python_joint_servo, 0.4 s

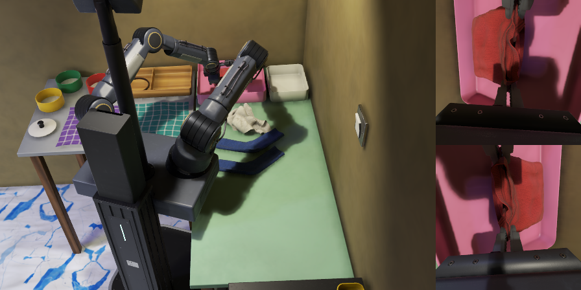R joints 9 66 13 62 -28 28 -99, 717 -153 61, 44 24 -86, 82 28 50, 7. L joints -23 75 1 60 -60 40 -8, 675 -31 59, 50 8 -86, -82 -28 -50, 6. Torso joints 536. Base. Camera -1040 -708 1368, 68 28 -68, 33 -94 -6
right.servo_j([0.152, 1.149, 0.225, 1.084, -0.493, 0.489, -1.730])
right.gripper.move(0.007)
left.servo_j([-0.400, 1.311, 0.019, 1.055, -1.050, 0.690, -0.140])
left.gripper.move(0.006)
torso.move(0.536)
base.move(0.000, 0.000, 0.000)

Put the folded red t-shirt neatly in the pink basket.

right.servo_j([0.162, 1.129, 0.193, 1.168, -0.502, 0.478, -1.707])
right.gripper.move(0.004)
left.servo_j([-0.411, 1.313, 0.024, 1.121, -1.036, 0.674, -0.102])
left.gripper.move(0.004)
